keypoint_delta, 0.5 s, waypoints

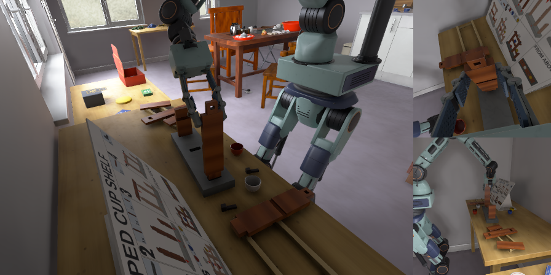R -7 245 483, 27 71 -65, -92 -1 -39, 52. Base. Camera 459, -3 54 84, 100 5 0

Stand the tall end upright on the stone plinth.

R501508500491501497508501504
